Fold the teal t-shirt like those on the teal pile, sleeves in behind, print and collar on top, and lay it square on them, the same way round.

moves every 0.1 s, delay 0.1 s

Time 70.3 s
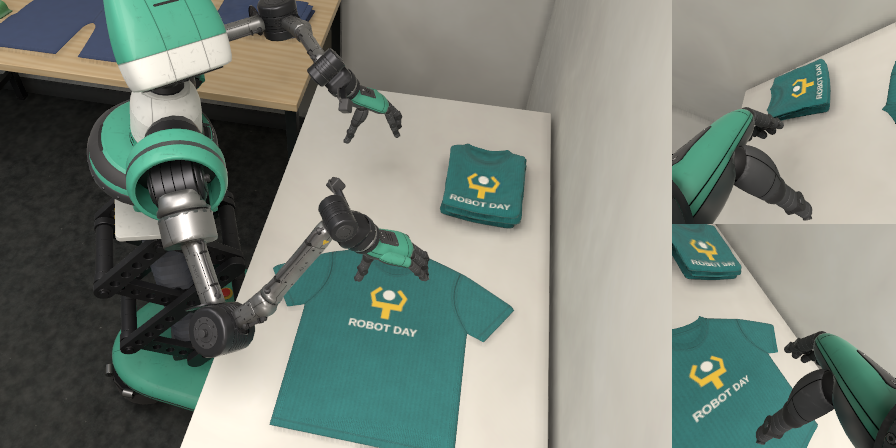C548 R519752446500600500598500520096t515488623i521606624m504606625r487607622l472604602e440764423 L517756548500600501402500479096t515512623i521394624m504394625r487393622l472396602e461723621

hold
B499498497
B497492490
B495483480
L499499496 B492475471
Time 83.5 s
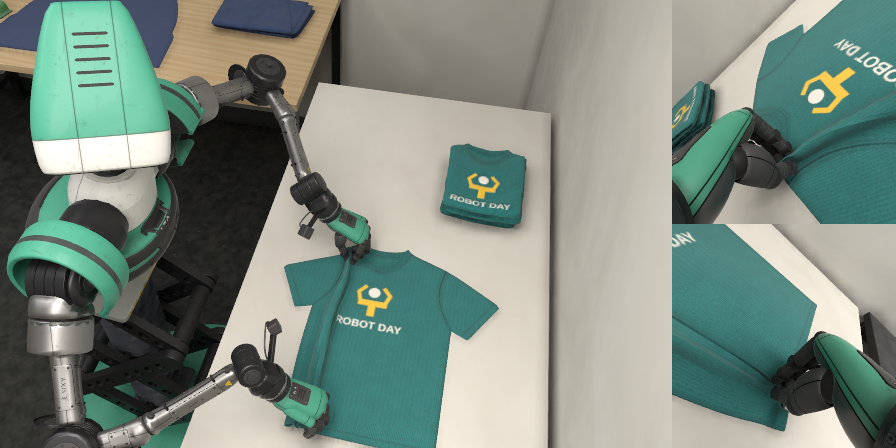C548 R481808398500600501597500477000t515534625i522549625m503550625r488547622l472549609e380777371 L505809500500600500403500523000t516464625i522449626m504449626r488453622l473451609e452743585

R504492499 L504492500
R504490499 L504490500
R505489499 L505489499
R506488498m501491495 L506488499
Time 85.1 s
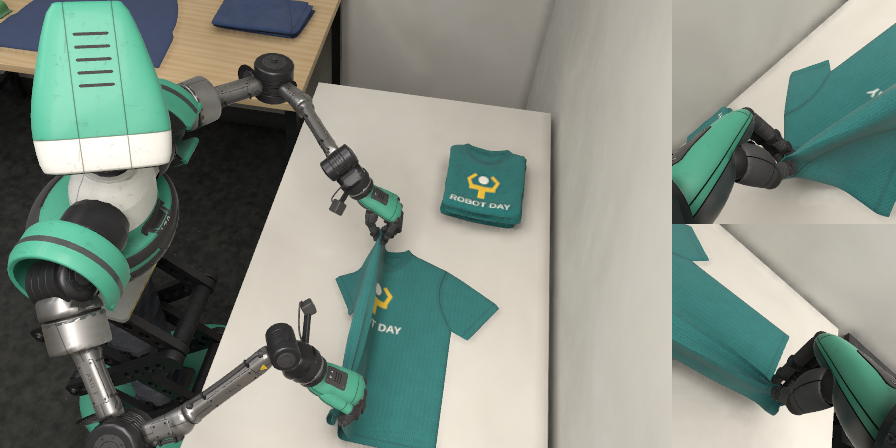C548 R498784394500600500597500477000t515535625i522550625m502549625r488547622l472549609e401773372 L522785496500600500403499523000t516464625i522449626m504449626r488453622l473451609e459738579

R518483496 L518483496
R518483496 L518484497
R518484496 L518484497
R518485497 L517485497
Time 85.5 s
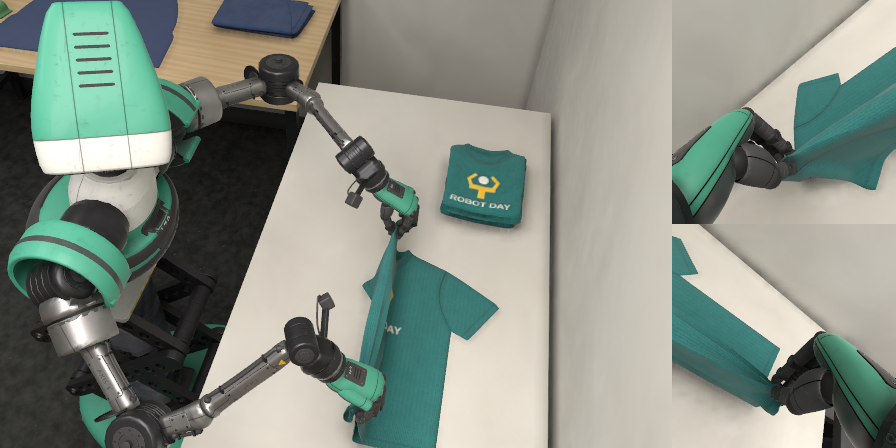C548 R506777392499600500597501477000t515535625i522550625m502549625r488547622l472549609e410769374 L530778494499600500403499523000t516464625i522449626m504449626r488453622l473451609e462735574

R517486496 L517486496
R515487496 L516487497
R514488497 L514488497
R512490498 L512489497
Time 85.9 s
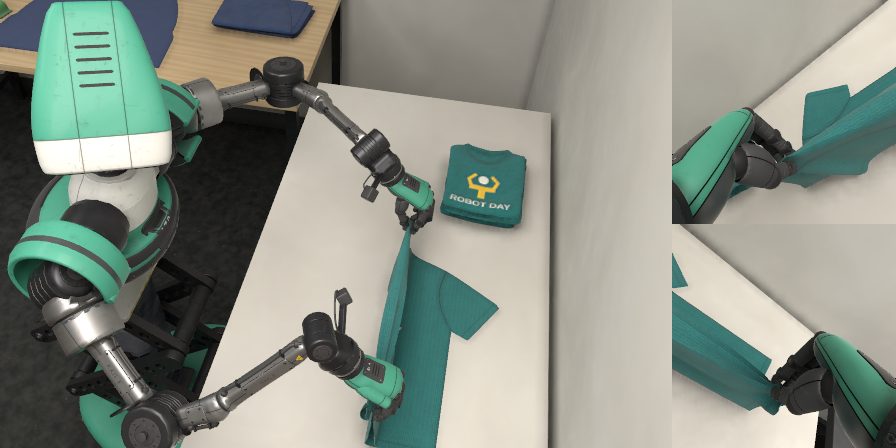C548 R513771390499600500597501477000t515535625i522550625m502549625r488547622l472549609e417765377 L537772492499600500403499523000t516464625i522449626m504449626r488453622l473451609e465734569

R510492498 L510492498
R505495499 L505495499
hold
R500499500
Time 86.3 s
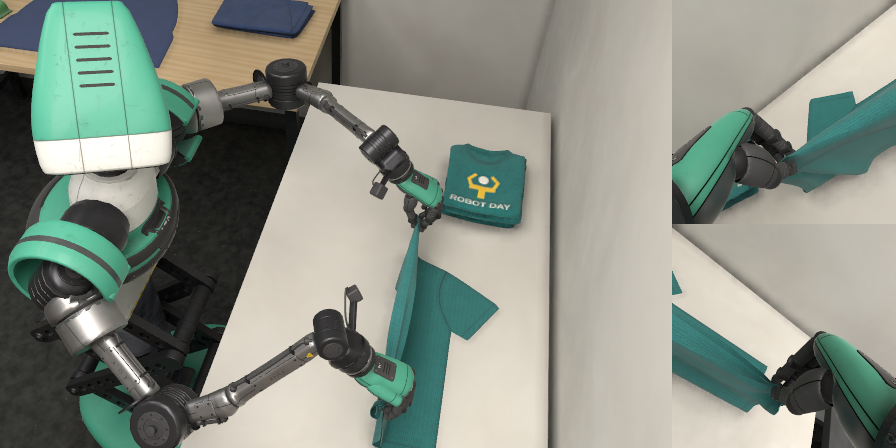C548 R517769390500600500597501477000t515535625i522550625m502549625r488547622l472549609e421762378 L541770492499600500403499523000t516464625i522449626m504449626r488453622l473451609e467732566

hold
hold
hold
hold
hold
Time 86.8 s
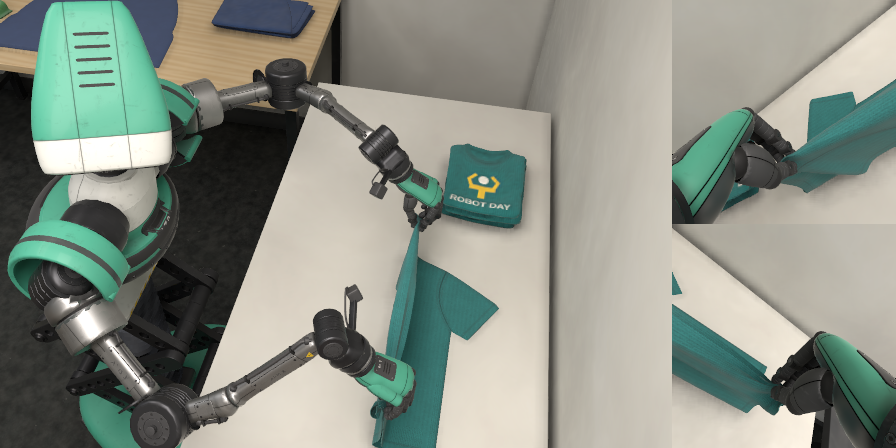C548 R517769390500600500597500477000t515535625i522550625m502549625r488547622l472549609e421762378 L540770492500600500403500523000t516464625i522449626m504449626r488453622l473451609e467732566

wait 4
R496502500 L497502501
R493505501 L494505502
R491506502 L492507502
R491507502 L491507502
R490508501 L490508502
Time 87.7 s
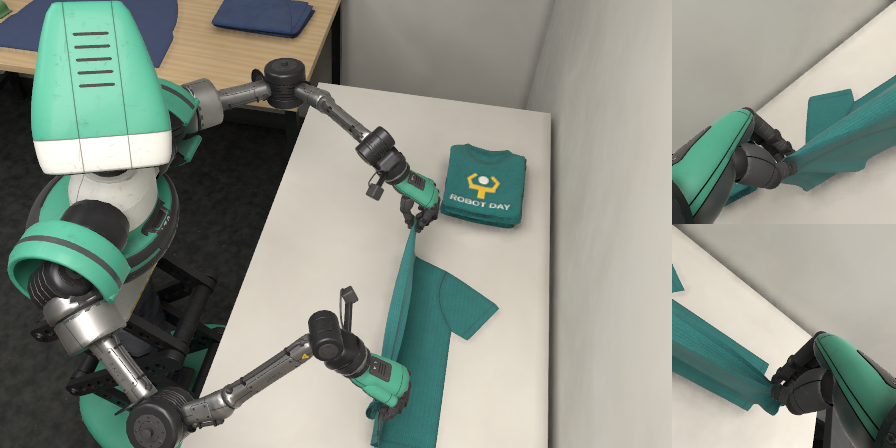C548 R514771390500600500597500477000t515535625i522550625m502549625r488547622l472549609e419764377 L539771492500600500403500523000t516464625i522449626m504449626r488453622l473451609e466733568

R489509501 L490509502
R489509502499500499500 L489510502499500499500
R489510503 L488510502e494501510
R488511503500500497500 L488511503499501498500e493501511
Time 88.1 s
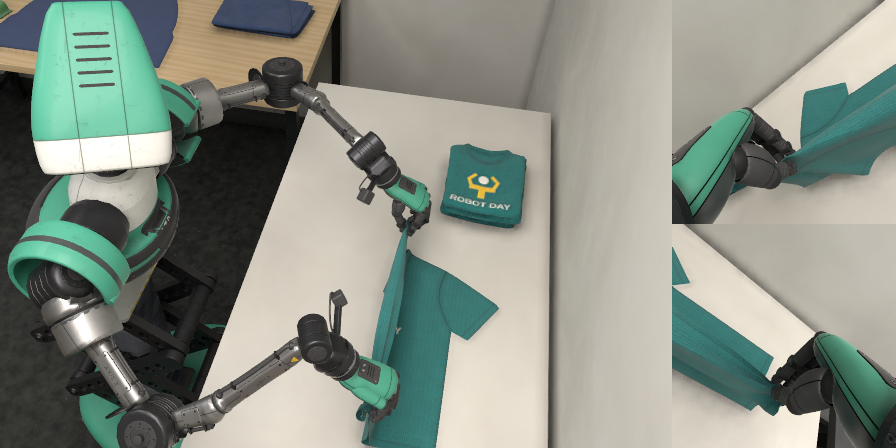C548 R510774391501600499597499477000t515535625i522550625m502549625r488547622l472549609e414767376 L534775493500600500403500523000t516464625i522449626m504449626r488453622l473451609e464735571

R488512502500500496500 L488511503499501496500
R487512502499500496500 L487512502499500495500
R487513503499500496500 L487513503499500495500
R487513503499500495500 L488514503499500496500
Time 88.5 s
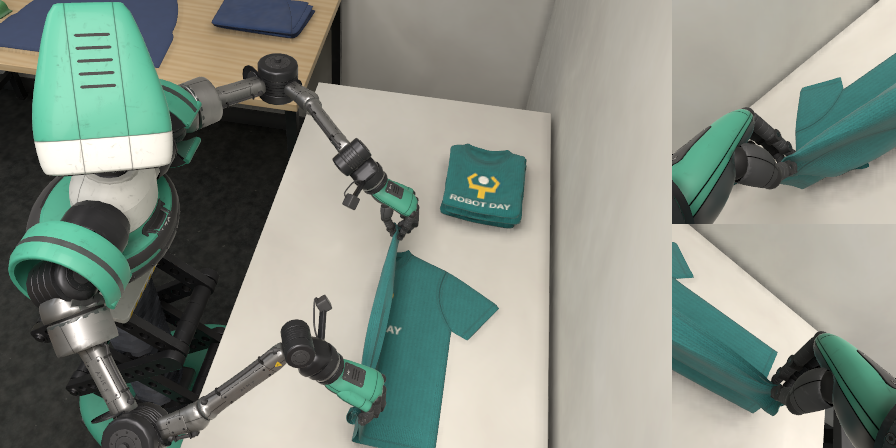C548 R505780392507600498597493477000t515535625i522550625m502549625r488547622l472549609e405773374 L529781494507600498403507523000t516464625i522449626m504449626r488453622l473451609e460737578

R487514503499500495500 L488514503499500496500
R487514502499500495500 L487514503499500495500
R487514502500500495500e476503494 L487513502499500495500
R487514502499500495500 L487513503499500495500
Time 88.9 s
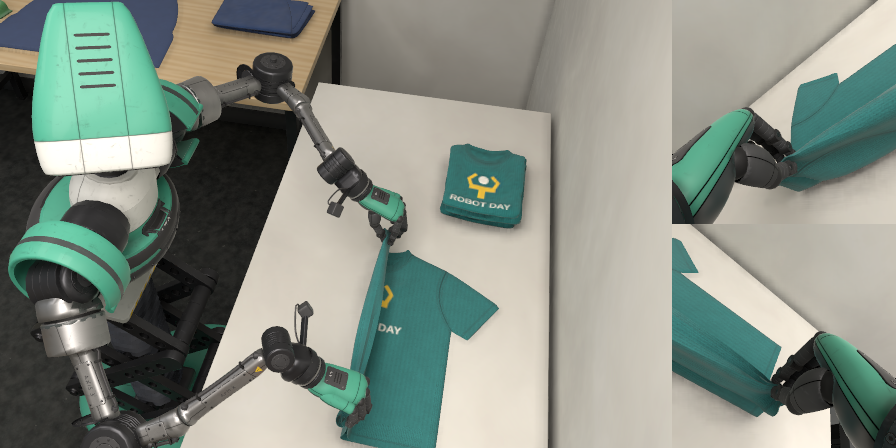C548 R500786393513599496596486477000t515535625i522550626m502549625r488547622l472549609e397775372 L524787495513599497404513523000t516464625i522449626m504448626r488453622l473451609e457739581

R487514503499500495500 L487514503499500495500
R486514503499500495500 L487514503499500495500
R486513503499500495500 L487513503498500495500
R486512502499500495500 L487513503498500494500
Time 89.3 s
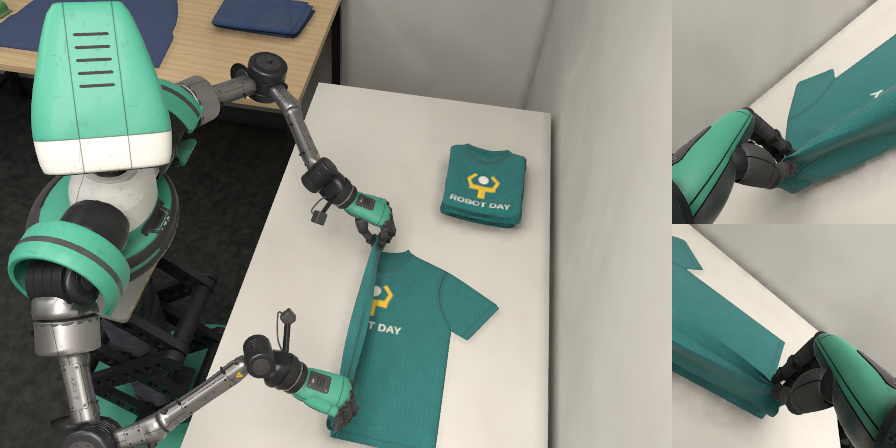C548 R495792395521598495595478478000t515535625i522550626m502549625r488547622l472549609e387776371 L519792497520598495405521523000t516464625i522449626m504448626r488453622l473451609e453741584

R486512503499500495500 L486512503499500494500
R486512503499500495500 L486511503499500495500
R486511503499501495500 L486511503499500495500
R486510503499501495500 L486511503499500495500
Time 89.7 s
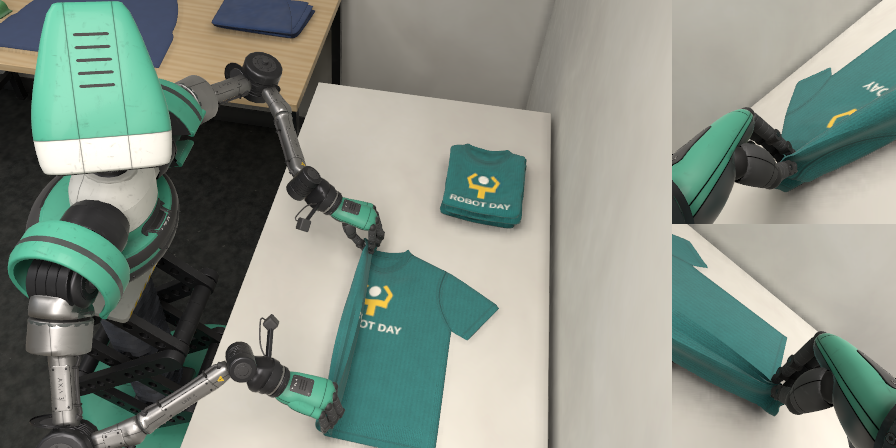C548 R489797396528596493593471478000t515536625i522550626m502549625r488547622l472549609e376777370 L513798498528596493407529523000t516464625i522449626m504448627r488453622l473451609e449744587

R486509503499500495500 L486509503499500496500
R486508502499500496500 L486508503499499496500
R486508502499500496500 L486508503499499495500
R486507503499500496500 L487507503499500495500
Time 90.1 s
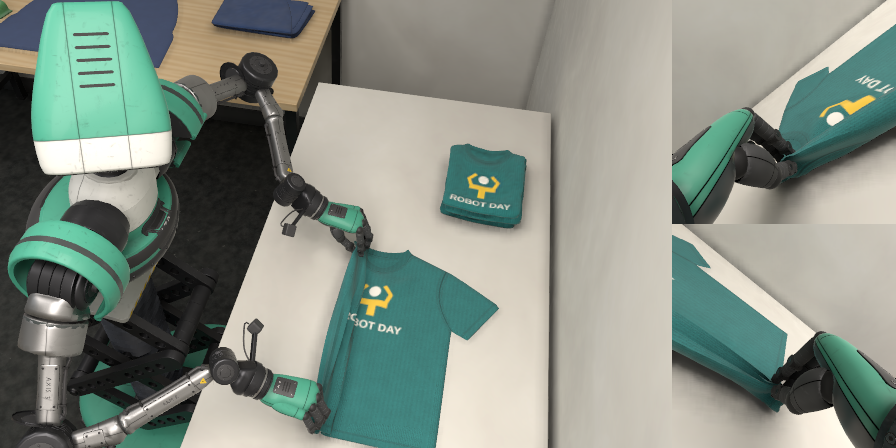C548 R484801397535593491591464478000t516536625i522550626m502549625r488547622l472549609e367777371 L508802499535593491409536522000t516464625i522449626m504448627r488453622l473451609e445746590

R486506503499500496500 L487506503500501496500e495499504
R487505503500500497500 L487505503500500497500
R487504503500500498500 L487504503
R488503502 L488504503
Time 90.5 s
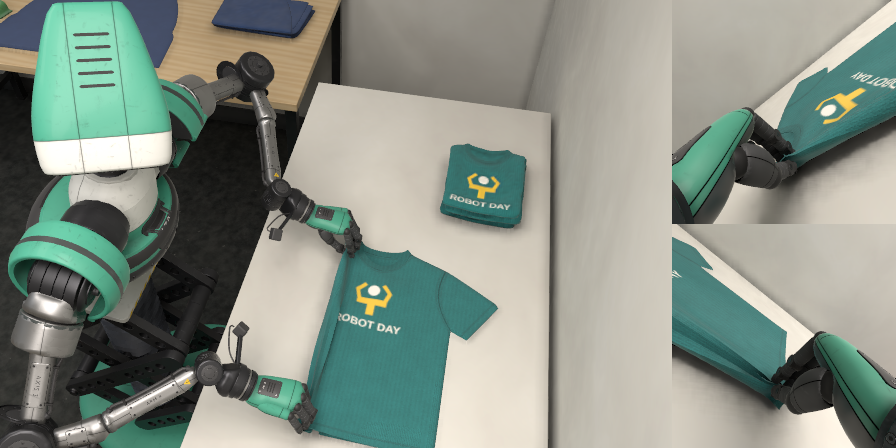C548 R477804399541591490588458479000t516536625i522551626m502549625r488547622l472549609e357776373 L501804501541591490412542521000t516463625i522449626m504448627r488453622l473451609e442746592

R489503502e489494499 L488503502
R489502502 L489502502
R490501502 L491501502
L495501502
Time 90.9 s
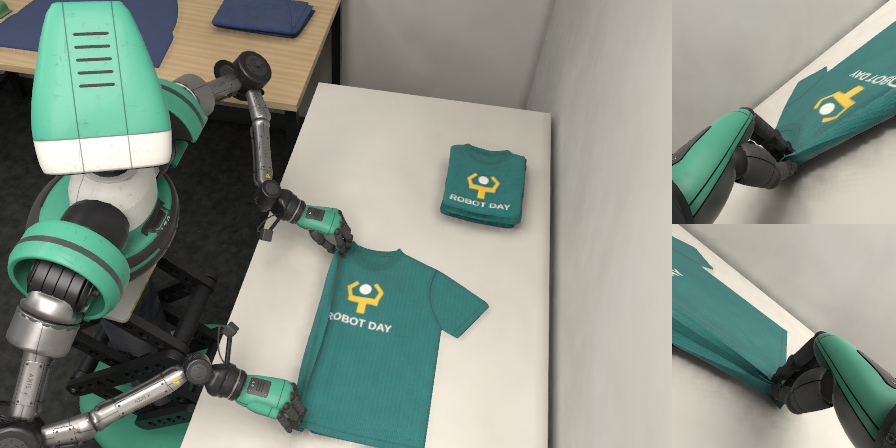C548 R473804400541591490588458479000t516536625i522551626m502549625r488547622l472549609e354775373 L497806502541591490412542521000t516463625i522449626m504448627r488453622l473451609e441746593

R499501500
L500500500
hold
Rm502492496l500501500 Lt503466484m501511494l500499500
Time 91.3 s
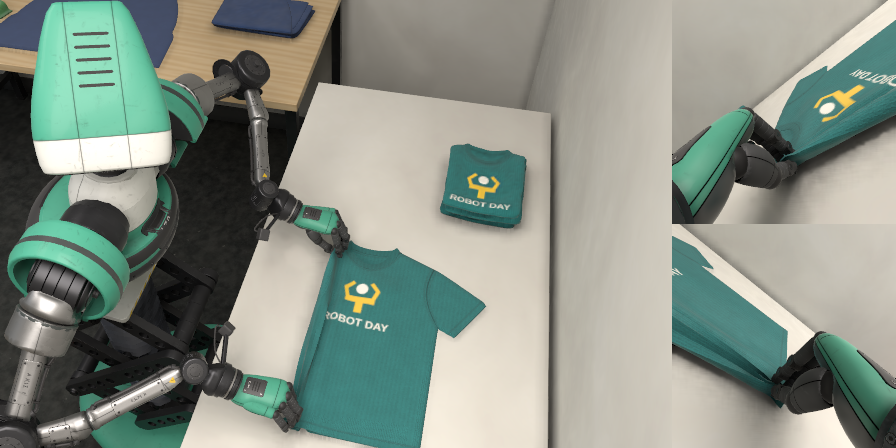C548 R472805400541591490588458479000t516536625i522551626m502549625r488547622l472549609e353774374 L496806502541591490412542521000t516463625i522449626m504448627r488453622l473451609e440746593

R499500500t502522491i498491496m501501499r499508501l498508502 Lt502477490i498509496m500502497r499492501l497492502
Rt500495500i500513502m501519502r498523502l497524503 Lt500505499i499486501m500487500r498477503l498481503
Rt499475500i500529500m501532501r498531501l500532501 Lt499525500i499473501m500470499r498469501l500467500
R500500501t499468500i499528499m501527500r500528499l501525499 Lt499532500i499469499m500472500r500472499l502472498
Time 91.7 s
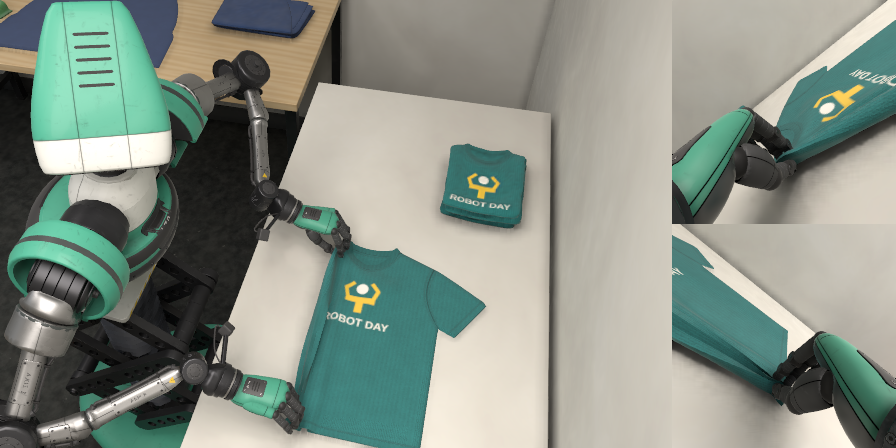C548 R472805400541591490588458479008t516536624i521558627m503560626r486562624l469565612e352774374 L496806502541591490412542521007t516463624i522442626m504440626r486438624l470438612e440746593

R498500501501500502500i499518498m501514498r502516498l502513498 L498499500500499501500t499525500i499479499m500484499r502484497l502482497
R496499501501500504500t500490499i500510498m501508499r502509498l502508498 L497499500501500503500t500510499i500490498m500492499r502491498l501492498
R496500501501500505500t500493500i500504499 L496500500501500505500t500506499
R496499501501500505500t500494500i500503500 L496500500501500505500t500505500i500499500
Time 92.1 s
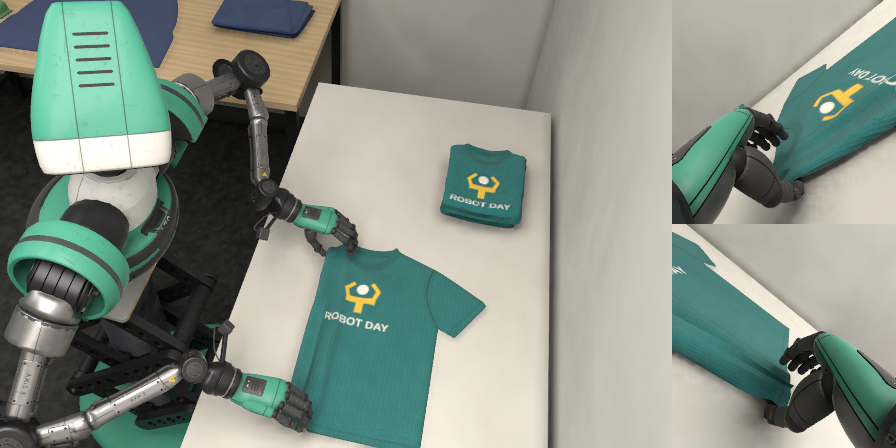C548 R470805400538592491590461478058t515510624i521584625m504583625r487585622l472586610e353773373 L495806502538592491411539522059t515490624i521415625m504416625r488415622l472413609e440746593

R496499501501500505500 L496499500501500505500
R496499501501500504500 L495498501501500505500t500503500
R497498501501500504500t500501500 L496498501501500504500t500501500
R497498501501500505500t500502500 L496499501501500504500t500498500
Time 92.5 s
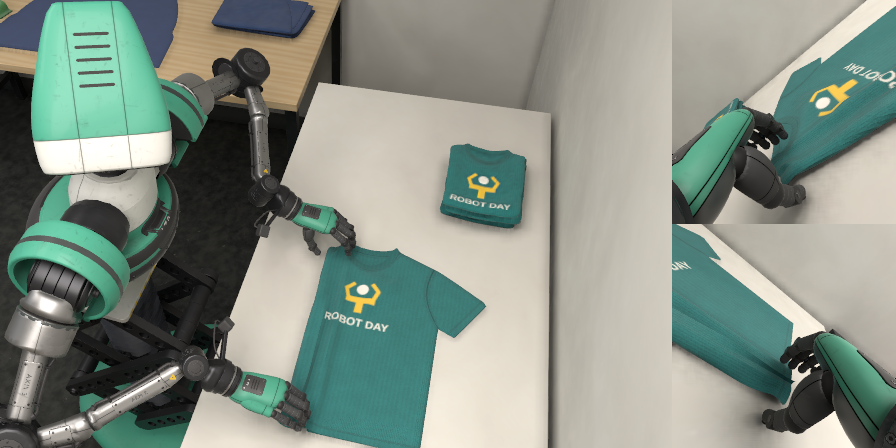C548 R469805401531595493592468478065t515506624i521585625m504585625r488586621l473588609e355772371 L493805503531595493408532522065t515494624i521415626m504414625r488414622l472412609e440745593

R496498501501499505500 L496499501501500505500
R496498501501499505500t500502500 L496498501501500505500
R496499500501500505500 L496498501501500505500
R496499500501500505500 L496499501501500505500
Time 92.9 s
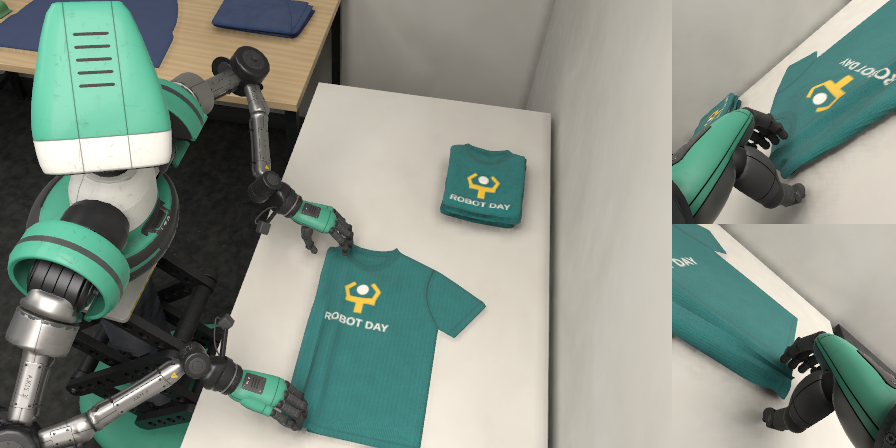C548 R467804401524597494594475478062t515508624i521585625m504585625r488586621l473588609e356770369 L491805503525597494406525522063t515492624i521415626m504414625r488414622l472412609e440744594

R496498500501500505500 L497499501501500505500
R497498501501500505500 L497499500501500505500
R497499501501500505500 L496498500501500505500
R497499501501500505500 L496498501501500504500
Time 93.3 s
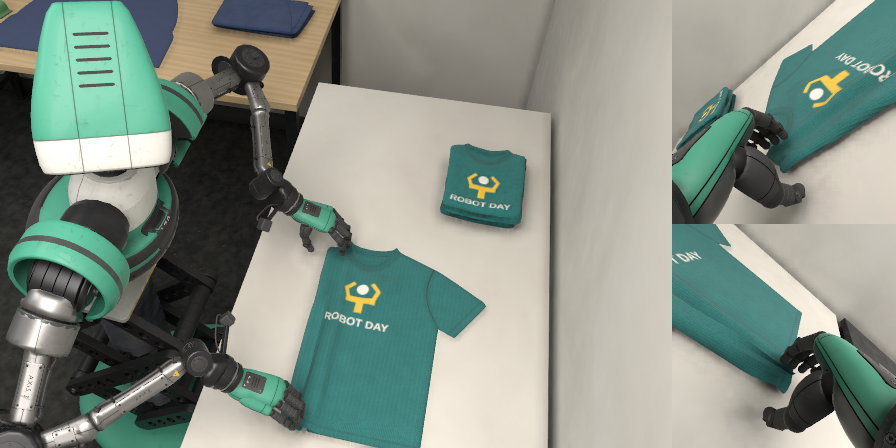C548 R465804402517598496596483477062t515508624i521585625m504585625r488586621l473588609e358769367 L489805503517598496404518522063t515492624i521415626m504414625r488414622l472412609e441743594

R497495500 L498495501501500503500
R499490500 L499491500
R502487500500500501500 L502487499500500501500
R505486499 L505485499500500501500
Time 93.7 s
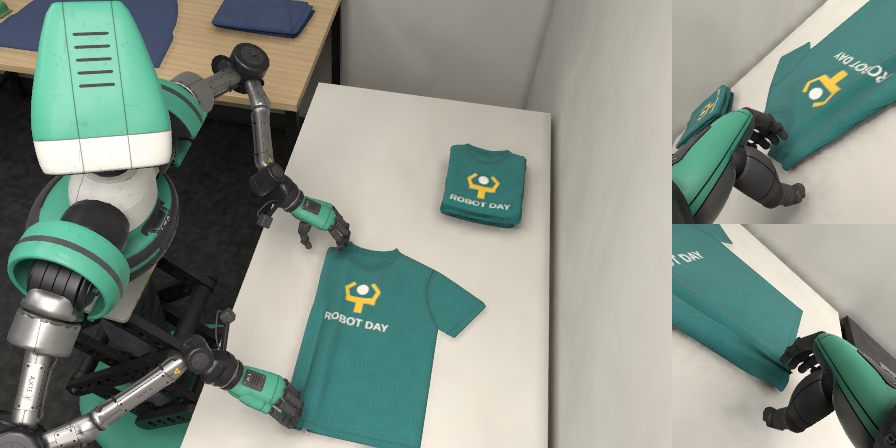C548 R464800402513599497596487477062t515508624i521585625m504585625r488586621l473588609e361768366 L488801504513599497404514522063t515492624i521415626m504414625r488414622l472412609e441741594

R508484498500500502500 L508484499501501502500
R511483497 L511484498
R515483497500500501500 L515483496500500501500
R519483496500500501500 L518482496500500501500
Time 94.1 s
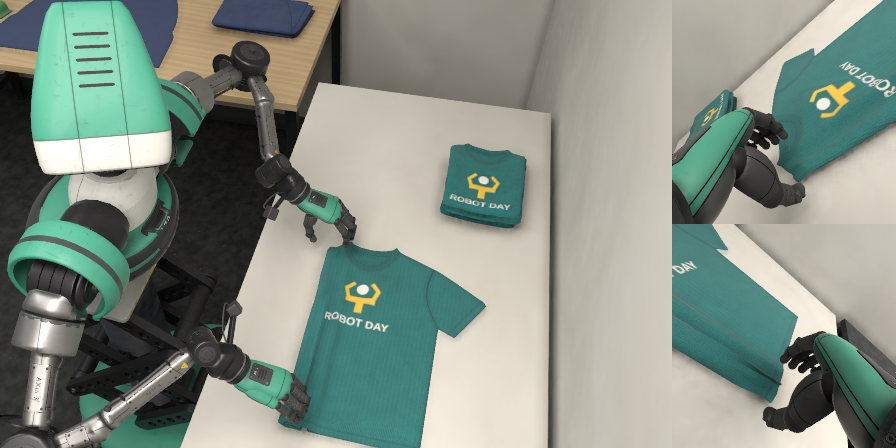C548 R468794401511599497597489477062t515508624i521585625m504585625r488586621l473588609e366768365 L492795503511599497403512523063t515492624i521415626m504414625r488414622l472412609e442740593

R523482496500500502500 L522482496500500502500
R526483495 L526483495500500502500
R530484494501500501500 L530485494e517495487
R532486494501500502500 L532485493500500501500
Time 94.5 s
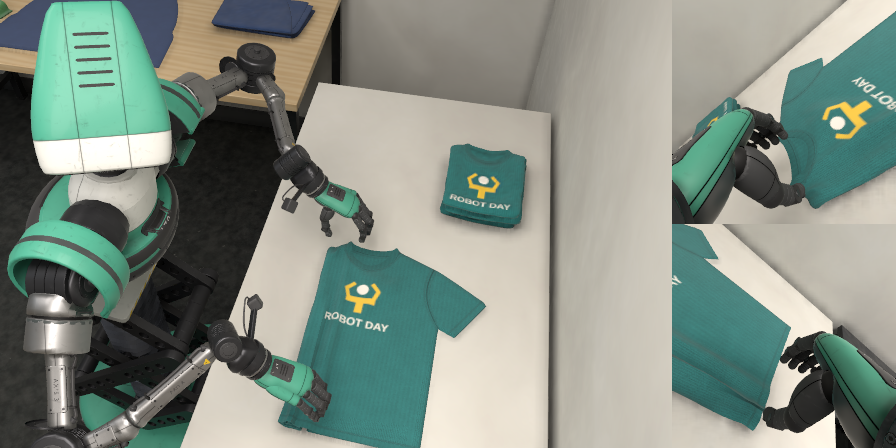C548 R478787399509600497597491477062t515508624i521585625m504585625r488586621l473588609e379771366 L502788500509600498403509523063t515492624i521415626m504414625r488414622l472412609e447739590

R533487493 L533487493500500502500
R534489493500500501500 L533489493
R534492493500500501500 L533491493501500501500
R533494493500500501500 L533494493501500501500
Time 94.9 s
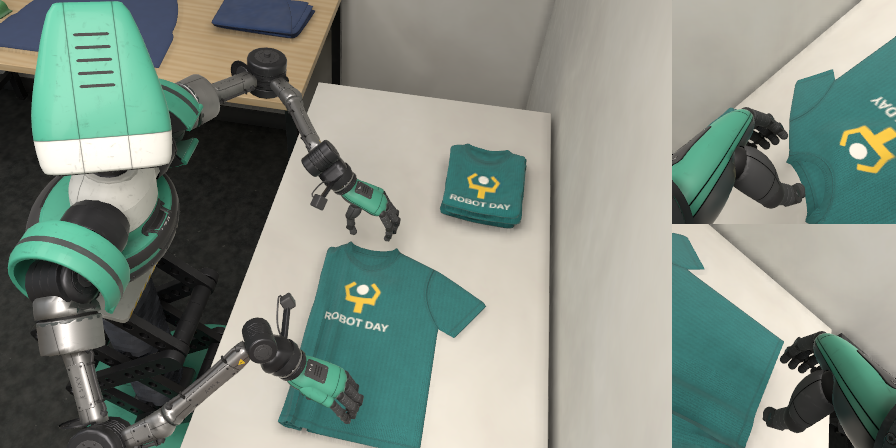C548 R492782395505600499597494477062t515508624i521585625m504585625r488586621l473588609e394772369 L516783497506600498403506523063t515492624i521415626m504414625r488414622l472412609e454738584

R531497493500500501500 L532497493500500501500
R529500494 L529499494500500501500
R525502495500500500500 L525502495500500501500
R522504495500500501500 L522504496e510499487
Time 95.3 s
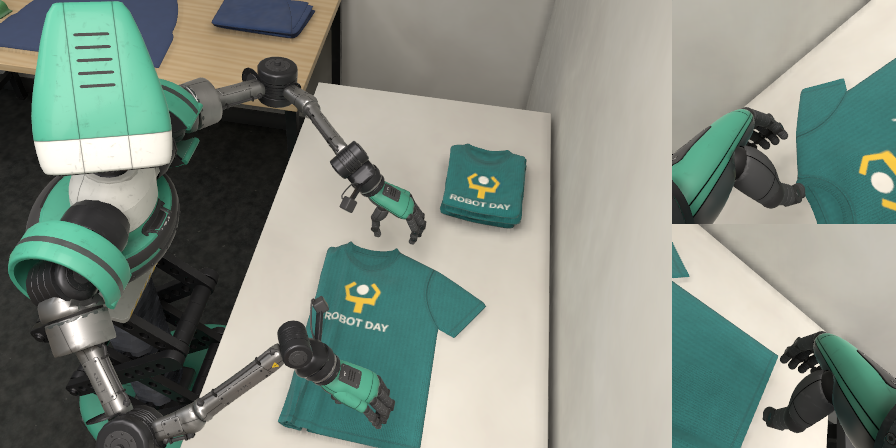C548 R505781392503600499597497477062t515508624i521585625m504585625r488586621l473588609e406770373 L529782494503600499403503523063t515492624i521415626m504414625r488414622l472412609e461738576

R518507496 L518507497500499501500
R515510497500500501500 L515508497
R511510497 L510510497500500501500
R507511498 L507511499
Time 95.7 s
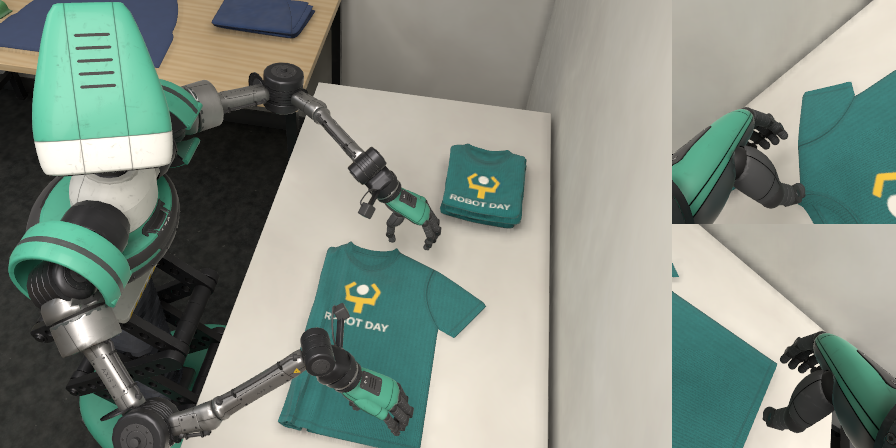C548 R513785391501600500597499477062t515508624i521585625m504585625r488586621l473588609e412770376 L537785492501600499403502523063t515492624i521415626m504414625r488414622l472412609e464739571

R504511499500501500500 L504511499
R502510500 L503510499500500500500
R501506500500500501500 L501507500
R500503500
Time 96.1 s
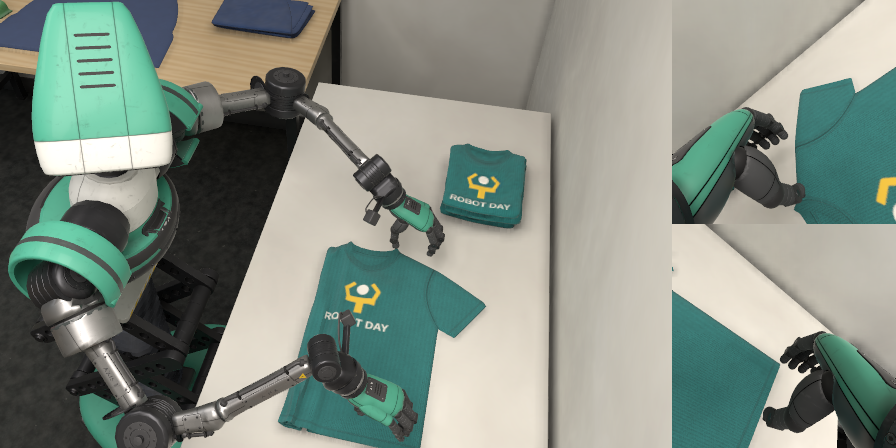C548 R514789390500600500597500476062t515508624i521585625m504585625r488586621l473588609e413771377 L539790492501600500403501523063t515492624i521415626m504414625r488414622l472412609e465741568

hold
hold
L500500500
R499503500 L499504499
R498508500 L498509499
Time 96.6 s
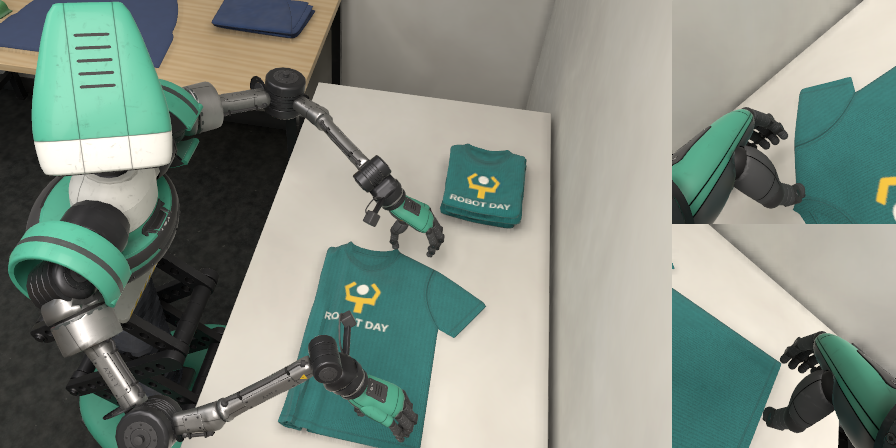C548 R514790390500600500597500477062t515508624i521585625m504585625r488586621l473588609e413771377 L539790492501600500403501523063t515492624i521415626m504414625r488414622l472412609e465741569

R498513500 L498512498
R498514501 L498514498
R498515501500500499500 L498516498500500501500
R498516500 L498516499
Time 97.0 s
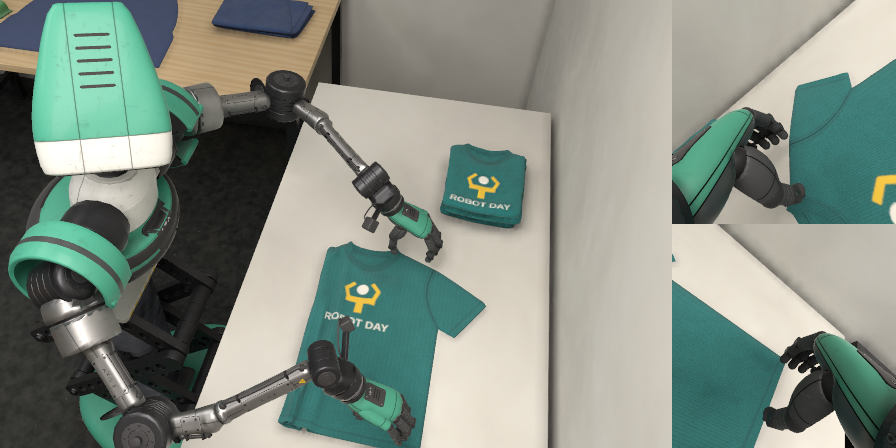C548 R514794390500600500597500477062t515508624i521585625m504585625r488586621l473588609e411772378 L538795491501600500403501523063t515492624i521415626m504414625r488414622l472412609e465743568

R498515500 L498515499
R499514500 L498514500
R500512500 L499513500
R500511500 L500510500
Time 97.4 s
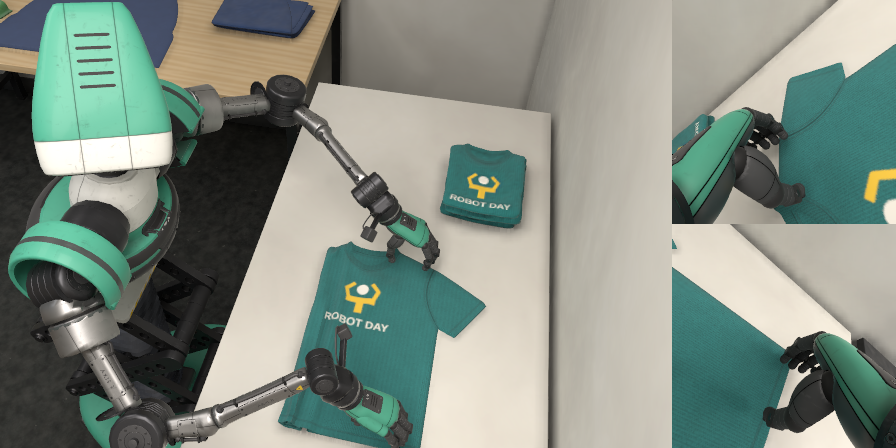C548 R513801390500600500597499477062t515508624i521585625m504585625r488586621l473588609e409775378 L537802491500600500403500523063t515492624i521415626m504414625r488414622l472412609e465746567

R499508500 L500507500
R499504500 L500505500
R500502500 L500503500
R500503500 L499503500
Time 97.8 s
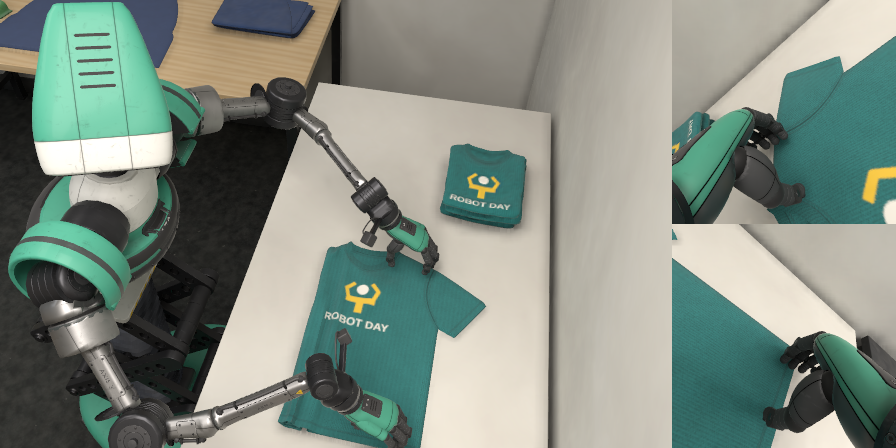C548 R513805390501600500597499477062t515508624i521585625m504585625r488586621l473588609e408776378 L537806491500600500403500523063t515492624i521415626m504414625r488414622l472412609e465747567

R500503501 L499503500
R500503501 L500503500
R500503500 L500502500
R499503500 L500503500
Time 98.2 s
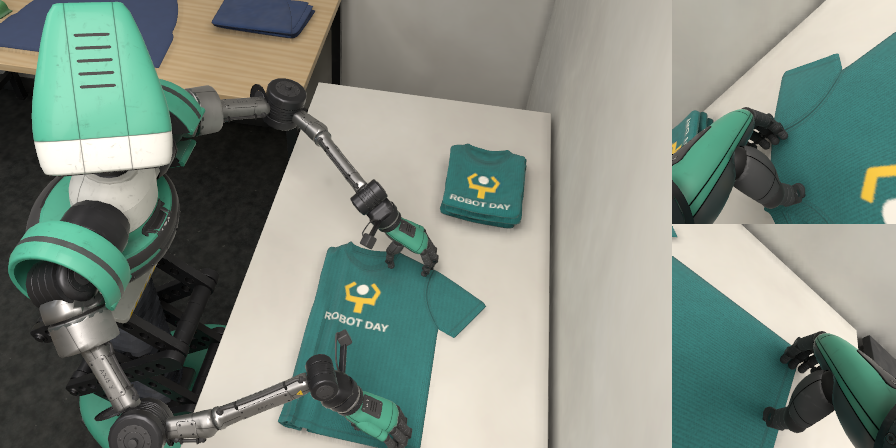C548 R513806390501600500597499477062t515508624i521585625m504585625r488586621l473588609e408776379 L537807491500600500403500523063t515492624i521415626m504414625r488414622l472412609e464748567

R499503500 L500503500
R500503500 L500503500
R500503500 L500503500
R500503500 L500503500
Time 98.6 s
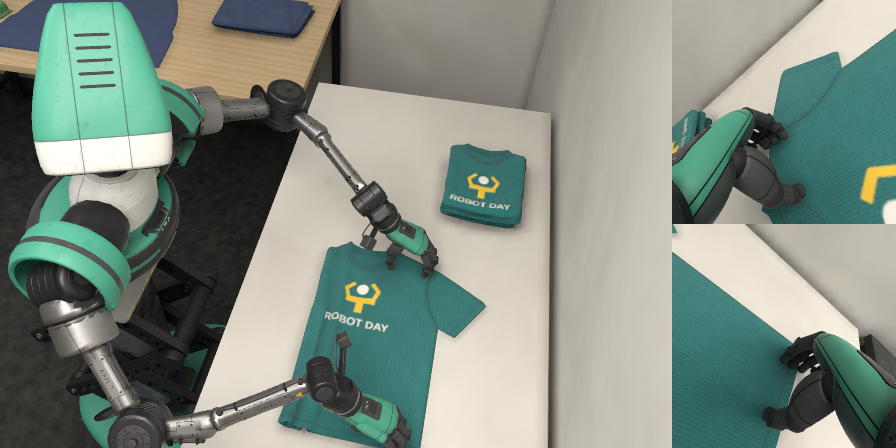C548 R513807390500600500597499477062t515508624i521585625m504585625r488586621l473588609e408777379 L537809491500600500403500523063t515492624i521415626m504414625r488414622l472412609e464748567

hold
L499502500
hold
Rt500500501 Lt500499500
Rt500503501i500498500m500498500r500498500l500499500 Lt500497500i500501499m500502500r500502500l500503500
R500502500t500506500i500495500m500495500r500495500l500496500 L500503500t500494500i500504500m500505500r500505500l500506500
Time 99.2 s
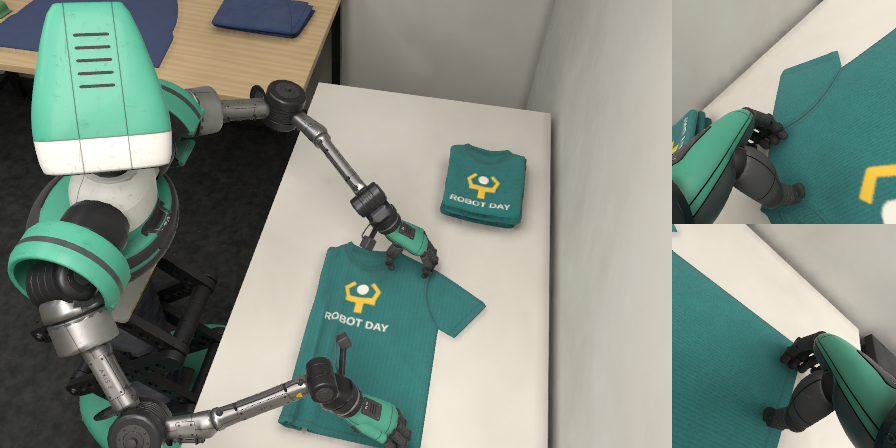C548 R513808390501600500597499477062t515508624i521585625m504585625r488586621l473588609e407777379 L537809491500600500403500523062t515492624i521415626m504414625r488414622l472413609e464748567

R500503500t500504500r500495500 Li500505500
Rt500504500i500495500m500495500r500495500l500496500 Lt500495500i500505500m500505500r500505500l500506500
Rt500504500i500495500m500495500r500495500l500496500 L500504500501499501500t500495500i500505500m500505500r500505500l500506500
R500504500i500495500m500495500r500495500 Li500505500r500505500l500506500
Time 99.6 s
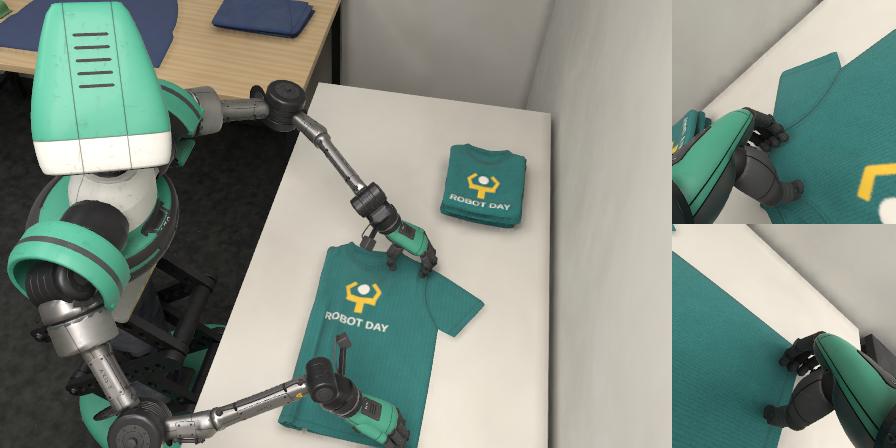C548 R513808390501600500597499477054t515511625i521580625m504579625r488580621l473582610e408777379 L537809491500600500403500523053t515488624i521420625m504420625r488420622l472420609e464748566

Rt500504500i500495500m500495500r500495500l500497500 Lt500496500i500505500m500504500r500505500l500506500
Rt500505500i500495500m500495500r500495500l500497500 Lt500496500i500505500m500504500r500505500l500506500
Ri500495500m500495500r500495500l500497500 Lt500496500i500505500m500504500r500505500l500505500
Rt500505500i500495500m500495500r500495500l500497500 Lt500495500i500505500m500504500r500505500l500505500
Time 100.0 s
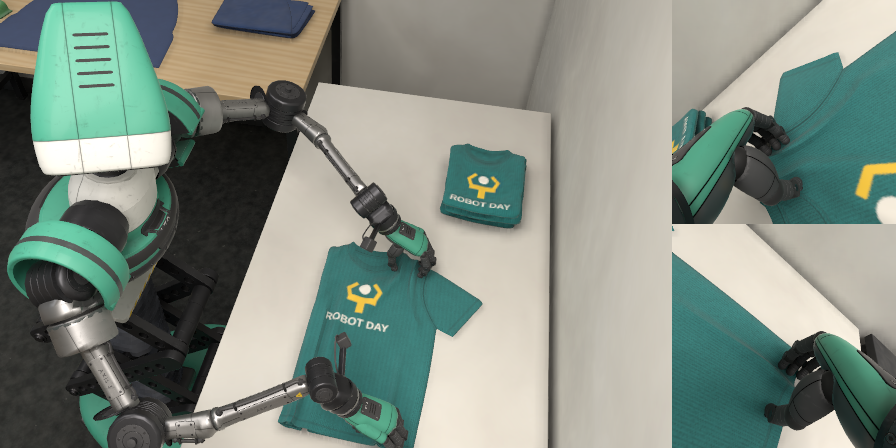C548 R513808390501600500597499477045t515513625i521574625m504573625r488574621l473578610e408777379 L537809491500600500403500523045t515484624i521424625m504425625r488427622l472428609e465748566

Rt500506500i500495500m500495500r500495500l500497500 Lt500495500i500505500m500504500r500505500l500505500
Ri500495500m500495500r500495500l500496500 Lt500495500i500505500m500504500r500505500l500505500
Rt500506500i500495500m500495500r500495500 L500505501t500495500i500505500m500504501r500505500l500505500
Rt501506500i500495500m500495500r500495500l500496500 Lt500495500i500505500m500504501r500505500l500505500
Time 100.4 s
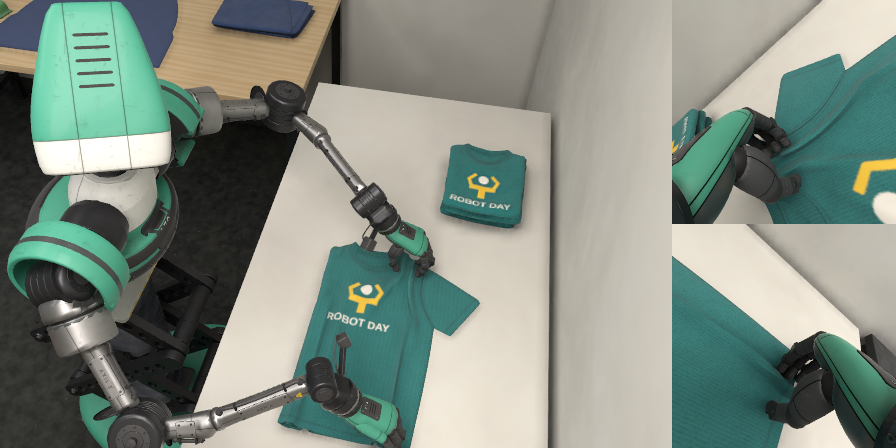C548 R513808390501600500597499477036t514516625i521568626m504567625r488567621l473574610e408777379 L537809491500600500403500523036t515480624i521430625m504430625r488433622l472434609e465749566

Rt501506500i500494500m500495500r500495500l500496500 L500504501t500495500i500505500m500504500r500505500l500505500
Rt500507500i500494500m499495500r500495500l500496500 Lt500494500i500505500m500505500r500505500l500505500
Rt500507500i500494500m499495500r500495500l500495500 Lt500494500i500505500m500505500r500505500l500505500
Rt500507500i500494500m500495500r500495500l500495500 Lt500494500i500505500m500505500r500505500l500505500
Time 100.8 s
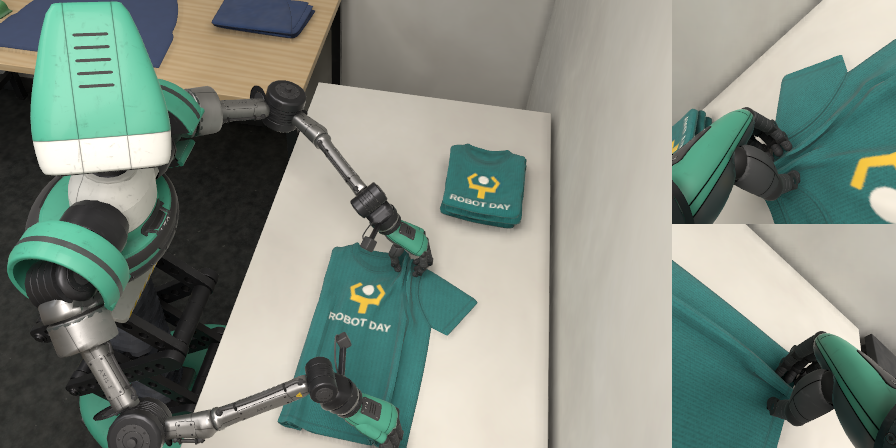C548 R513808390501600500597499477024t515521625i521561626m504560625r488561622l473569610e408777379 L537809491500600500403500523025t515476625i521435625m504435625r488439622l472441609e465748566

Rt500507500i500494500m500495500r500495500l500495500 Lt500494500i500505500m500505500r500505500l500505500
R500504500t501508499i500494499m500495500r500495500l500494500 Lt500494500i500505500m500505500r500505500l500505500
Rt501508499i500494499m500495500r500495500l500494500 L500505500t500493500i500505500m500505500r500505500l500505500
Rt501507500i500494500m500495500r500495500l500494500 Lt500493500i500505500m500505500r500505500l500505500
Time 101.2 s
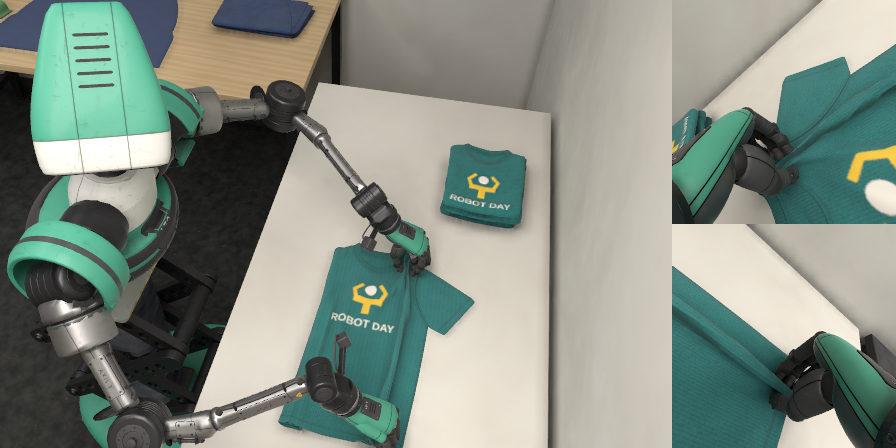C548 R513808391501600500597499477009t515529624i521553625m504553625r488554622l472561610e407777379 L537809491500600500403500523013t515470625i521442626m504442625r488446622l472448609e465748566

Rt500506500m500495500r500495500l500494500 Lt500492499i500506500m500505500r500505500
Rt500506500i500495499m500495500r500495500l500494500 L500504501t500496499i500506500m500505500r500506500
Rt500507500i500495499m500496500r500496500l500494500 Li500506499m500505500
Rt500507498i500497499m500498499l500494499 Li500507498m500506499
